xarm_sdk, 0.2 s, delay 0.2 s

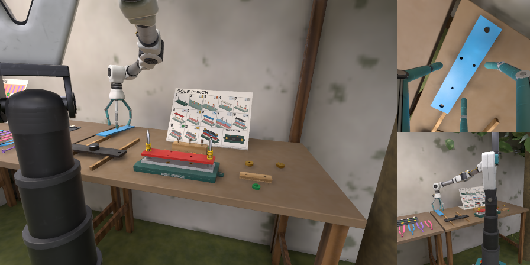R 664 -268 47, -5 4 -100, -72 -69 0, 106, tips 0 -59 199, 52 30 200, -51 30 200. Base. Camera -522 -74 351, 81 -51 -29, -52 -85 4
arm.set_servo_cartesian([663.7, -267.8, 46.5, 179.8, 3.5, -46.2])
arm.set_gripper_position(517)
arm.move_thumb(0.0, -59.5, 199.5)
arm.move_index(51.9, 29.8, 199.7)
arm.move_middle(-51.3, 29.9, 199.8)
base.move(0.0, 0.0, 0.0)

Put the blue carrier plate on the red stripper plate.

arm.set_servo_cartesian([662.2, -266.5, 31.0, 180.1, 4.0, -45.6])
arm.move_thumb(0.0, -59.9, 199.4)
arm.move_index(52.2, 29.9, 199.7)
arm.move_middle(-50.8, 29.4, 199.7)
base.move(0.1, 0.0, 0.0)
